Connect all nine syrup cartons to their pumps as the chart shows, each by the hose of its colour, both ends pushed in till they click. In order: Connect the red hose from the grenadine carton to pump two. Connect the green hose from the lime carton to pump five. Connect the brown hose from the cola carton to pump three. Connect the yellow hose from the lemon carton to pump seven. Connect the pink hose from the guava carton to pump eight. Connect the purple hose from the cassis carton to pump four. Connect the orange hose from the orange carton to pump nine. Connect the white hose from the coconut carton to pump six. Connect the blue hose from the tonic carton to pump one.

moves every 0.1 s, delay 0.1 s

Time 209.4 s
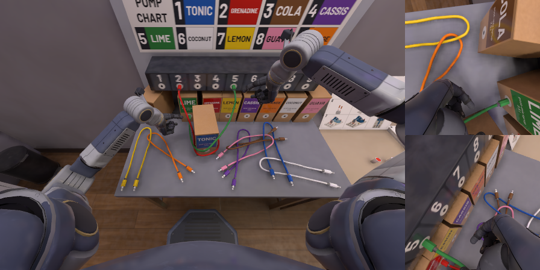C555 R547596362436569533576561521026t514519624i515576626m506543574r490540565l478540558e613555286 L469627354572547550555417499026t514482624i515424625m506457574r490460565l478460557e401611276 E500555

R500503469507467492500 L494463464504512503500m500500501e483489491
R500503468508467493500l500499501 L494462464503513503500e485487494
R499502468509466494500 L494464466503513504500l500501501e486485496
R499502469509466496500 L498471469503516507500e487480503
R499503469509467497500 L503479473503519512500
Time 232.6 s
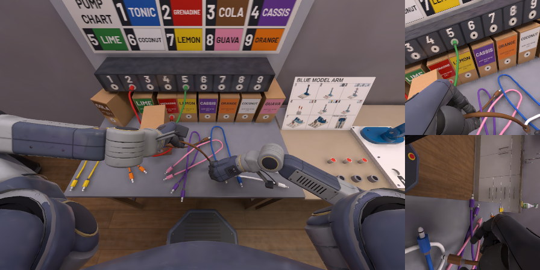C555 R515645302467576556421511440026t515518624i515575625m506544574r490540566l479539560e615602251 L480610311534594503509500400000t513458625i517449625m506455563r490457556l478458551e388549286 E500555

R503515487501496511500 L494507496
R502513491501496509500 L497510498
R501507496501497505500 L499512499
R500502498500499502500 L500512499e502507504
L500509499
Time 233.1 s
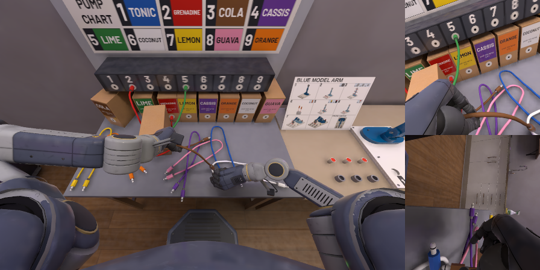C555 R515650298454570555424501436026t515518624i515575625m506544574r490540566l479539560e616603241 L479615310534594503509500400000t513458625i517449625m506455563r490457556l478458551e386552285 E500555

L500506499
hold
hold
L500500499
hold
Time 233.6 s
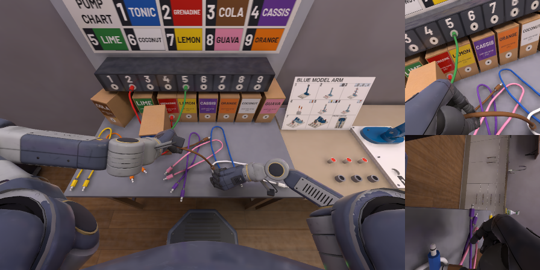C555 R515650298454570555423501436026t515518624i515575625m506544574r490540566l479539560e616603241 L479617310534594503509500400000t513458625i517449625m506455563r490457556l478458551e387554286 E500555

hold
hold
R501500499
hold
hold
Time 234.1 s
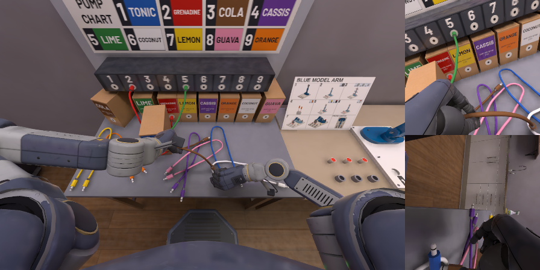C555 R516650298454570555424501436026t515518624i515575625m506544574r490540566l479539560e616603240 L479618310534594503509500400000t513458625i517449625m506455563r490457556l478458551e387554286 E500555

hold
hold
R500505504505500497500t500504500i500496500
R499510509510501494500t500505500
R497512512511501494500t500505500i500495500
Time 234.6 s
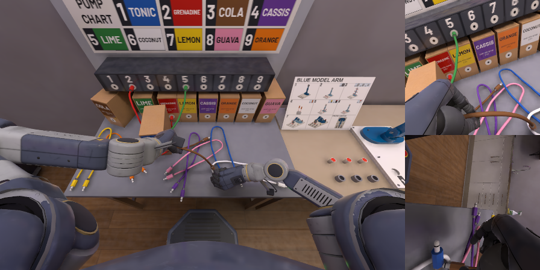C555 R516652300458568560423509436022t515521624i515573625m506544574r490540566l479539560e615603242 L479618310534594503509500400000t513458625i517449625m506455563r490457556l478458551e387554286 E500555

R496511512509501495500t500504500i500496500
R494510512505501497500t500504500i500496500
R493508511t500504500i500495500
R493505510t500504500i500495500
R495504508t500504500i500495500
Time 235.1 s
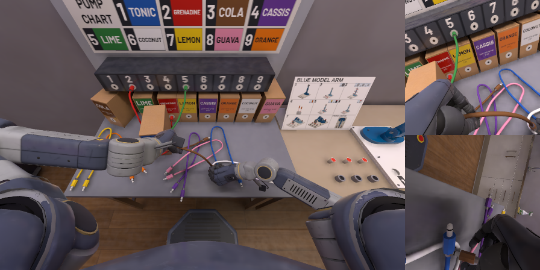C555 R513657307462564566423518438014t515526624i515567625m506544574r490540566l479539560e613607246 L479618310534594503509500400000t513458625i517449625m506455563r490457556l478458551e387554286 E500555

R497502504t500504500i500495500
Rt500504500i500495500
Rt500504500i500495500
Rt500505500i501495500
Rt500506498i501494498r500500499l500500499
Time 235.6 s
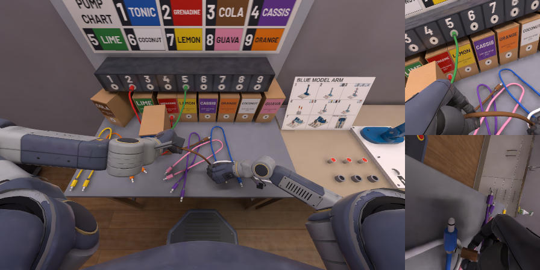C555 R512658309462564566423518438006t515531625i515561626m506544574r490540566l479539560e611609248 L479618310534594503509500400000t513458625i517449625m506455563r490457556l478458551e387554286 E500555

Rt501513496i502487495m500500497r500500497l500500497
Rt502518493i503482492
R500498499i503483493m500500497r500500497l501500497
R500491499t502519493i503482493m500500497r500500497
R500485499t502519494i503483494m500500497r500500497l501500498
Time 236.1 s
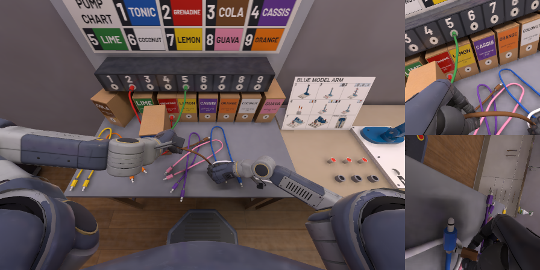C555 R512656308462564566423518438004t515532624i516559625m506544570r490540562l479539556e611608248 L479618310534594503509500400000t513458625i517449625m506455563r490457556l478458551e387554286 E500555

R500483499m500500497r500500497l500500498
R500484499
R500490500i503482493m500500497r500501497l500500498
hold
hold
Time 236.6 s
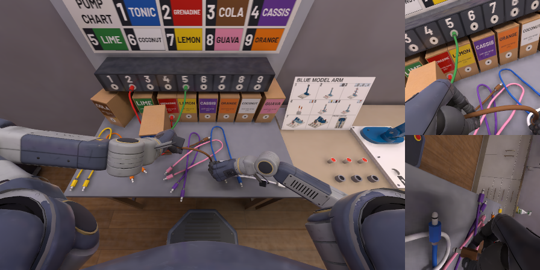C555 R512650309462564566423518438004t515533624i516559625m507544566r491540558l479540553e612607249 L479618310534594503509500400000t513458625i517449625m506455563r490457556l478458551e387554286 E500555

R500500499m500500497r499501499l500501499
Lt504481492i504518492
Lt503491496i502509496m500500503r500501502l500501501
Rm500501499r500501499l500501499 Lt502509499i499490500m500501506r500502507l501501503
Lt501522500i498477500m500501510r500502506l501503506
Lt501522500i498477500m500501508l501502507
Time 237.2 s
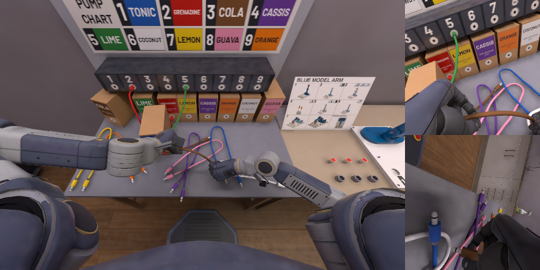C555 R512650309462564566423518438004t515533624i516559625m507545563r490542556l478541551e612607249 L479618310534594503509500400003t515466624i516440625m506456569r490459561l479460554e387554286 E500555

Li499485500m500500505r500500502
Lt500506500r500500502
Lr500500502l500500501
Lr500500502
Lr500500502
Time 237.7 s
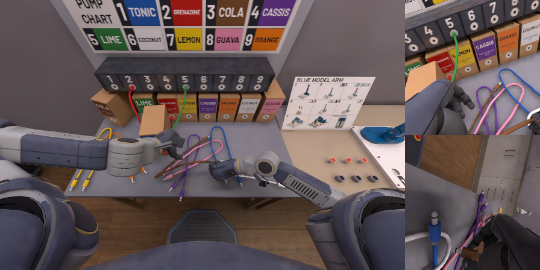C555 R512650309462564566423518438004t515533624i516559625m507545563r490542556l478541551e612607249 L479618310534594503509500400026t515482624i515425625m506456574r490459564l479461559e387554286 E500555

hold
hold
hold
hold
L500499499
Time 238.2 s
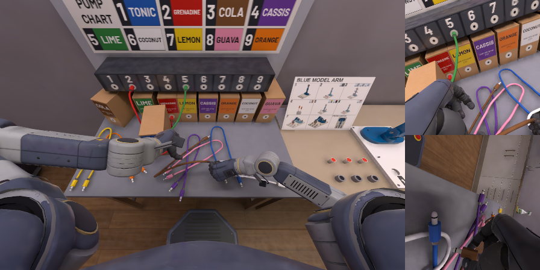C555 R512650309462564566423518438004t515533624i516559625m507545563r490542556l478541551e612607249 L479618310534594503509500400026t515482624i515425625m506456574r490459566l479461559e387554286 E500555

R500499499499501500500 L498495499
R500497500497502499500 L496491499
R501492501492504495500 L493487498500501500500
R502487502486507492500 L491484498500503501500e488490478
R503483505479511490500 L489486497501510504500e485494471
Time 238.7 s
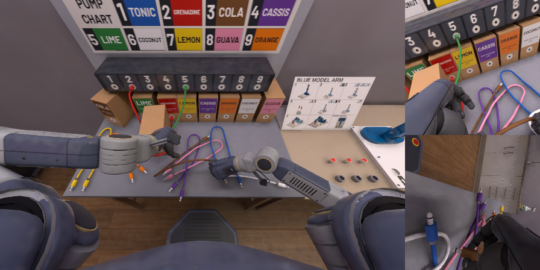C555 R512648309468572562421516440004t515533624i516559625m507545563r490542556l478541551e612607252 L476613310534594502508500400026t515482624i515425625m506456574r490459566l479461559e385551282 E500555

R504481507475514489500 L488490496501518508500e483496467
R504480507473515490500 L487493494502526511500e486494464
R505479507472516491500 L487495493503531513500e488498467
R505479508472517492500 L487497491505533514500e489502470
R505480508472517494500 L487498490506534513500e493499472
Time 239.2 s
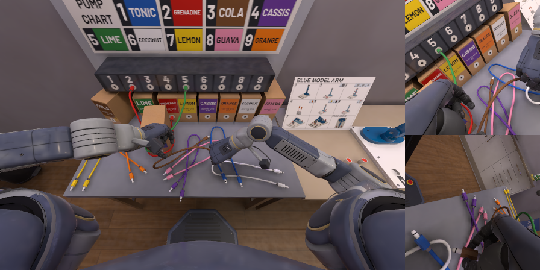C555 R516639312496597524410507458004t515533624i516559625m507545563r490542556l478541551e607603275 L469609307515599495465501406026t515482624i515425625m506456574r490459566l479461559e377548264 E500555

R505480508472518495500 L487497490508534512500e494496471
R504480509473519496500 L486497490510534511500
R500479510477522496500 L486499490511533510500
R495477510481526495500t504518494r500501499 L486501490512533509500
R491475510484529494500 L486505491513534507500
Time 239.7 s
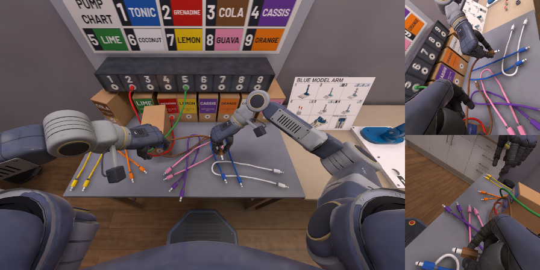C555 R517627315504597474400502493004t515533624i516559625m507545563r490542556l478541551e602596288 L461609303494599511417501445026t515482624i515425625m506456574r490459566l479461559e374549248 E500555

R489474510485531494500e499483511 L487509493514534505500e497535470
R488473510485531496500e500483510 L487512495515534503500e501538471
R488473511484531497500e501486507 L487514496515534502500
R489472511483531499500e501488505 L486514496515533500500
R489472511483532501500e503489502 L486514496515533499500e508533481
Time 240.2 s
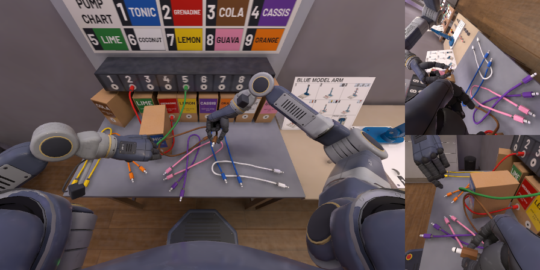C555 R510612320489585448413517546004t516533624i516559625m507545563r490543556l478541551e601588294 L454614301504592539400502505026t515482624i515425625m506456574r490459566l479461559e373569231 E500555

R489472510483532503500e505492499 L486513497514533497500e507527489
R489471509483532505500e506493497 L487512498513530496500e507524497
R490471509484531507500e507495495 L491510498510523497500e504517501
R491473508485529508500e507497494 L494506498506515498500
R493480505489522507500e505499495 L497502499503507499500
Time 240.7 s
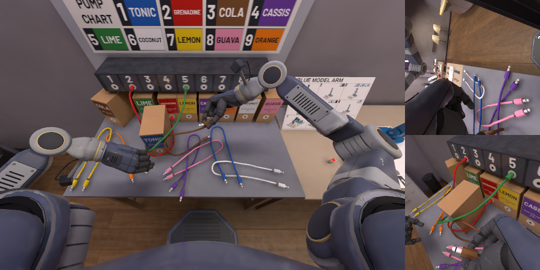C555 R503596326448563442449531580004t516533624i516559625m507545563r490543556l478541551e604583293 L448620300533580550416501554026t515482624i515425625m506456574r490459566l479461559e378584224 E500555

R495487503493515505500e504499496 L500500499501502500500
R498493501497507503500e502499498
hold
hold
hold
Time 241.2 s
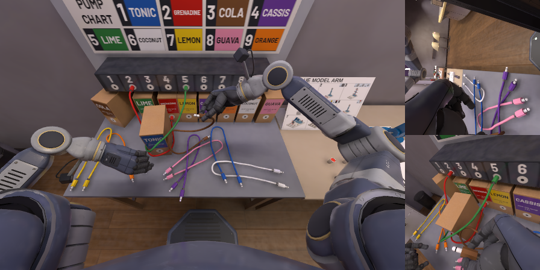C555 R500591328434555448462536585004t516533624i516559625m507545563r490543556l478541551e606582291 L448621300535580549418501557026t515482624i515425625m506456574r490459566l479461559e378585225 E500555

hold
hold
hold
hold
hold
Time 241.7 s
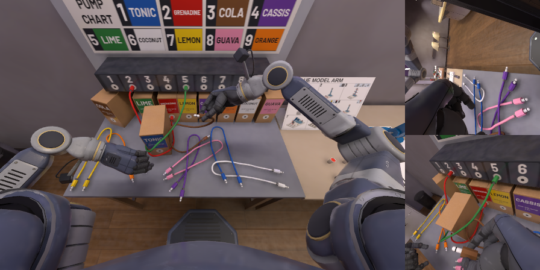C555 R500591328434555448462536585004t516533624i516559625m507545563r490543556l478541551e606582291 L448621300535580549418501557026t515482624i515425625m506456574r490459566l479461559e378585225 E500555

hold
hold
hold
hold
R500499499
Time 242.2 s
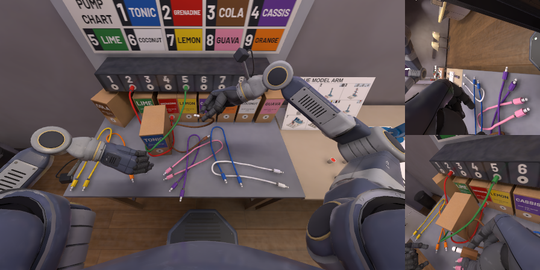C555 R500591328434555448462536585004t516533624i516559625m507545563r490543556l478541551e606582291 L448621300535580549418501557026t515482624i515425625m506456574r490459566l479461559e378585225 E500555

Re492515502
Re485530502
Re480534502
Re478532502
Re476530502
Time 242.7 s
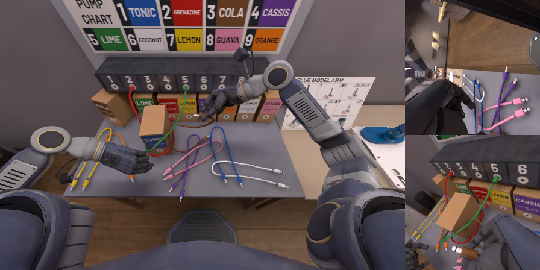C555 R500591328434554448462536585004t516533624i516559625m507545563r490543556l478541551e600592292 L448621300535580549418501557026t515482624i515425625m506456574r490459566l479461559e378585225 E500555

Re474528502
R500496499499501500500e474523502
R500485499496503503500e481512504
R500472499493506506500
R500459500491508509500t502517494i503481493
